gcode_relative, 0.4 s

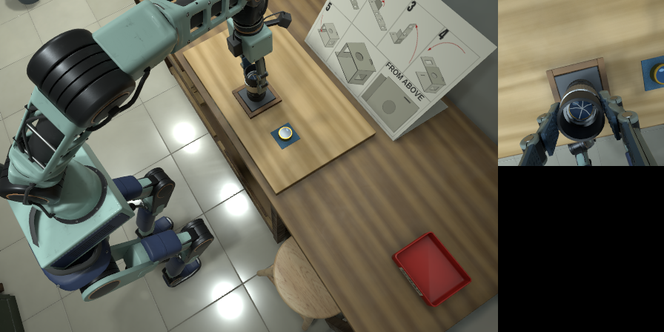R 562 -41 114, 0 0 -100, -11 -99 0, 55. Base. Camera 270 -472 811, 16 33 -93, 77 -63 -8

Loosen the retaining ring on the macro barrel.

G91 G1 X0.3 Y-0.2 Z0.4 A-0.1 B0.1 C7.6 S66.2
